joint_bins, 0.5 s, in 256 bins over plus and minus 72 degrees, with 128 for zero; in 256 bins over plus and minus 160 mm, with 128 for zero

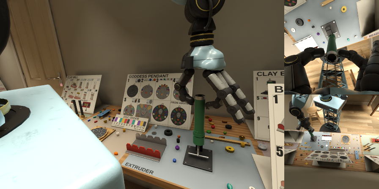R joints -57 39 -63 132 55 43 44, 528 40 985, 0 0 -100, -1 -100 0, 36, tips 0 -31 157, 30 117 164, 0 29 160, -30 114 166. Torso joints 564. Camera 153 -163 1141, 59 77 -26, 78 -62 -8

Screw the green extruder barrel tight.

142 115 148 128 108 116 52 61 128 128 128 128 130 126 128 128 128 128 131 125 127
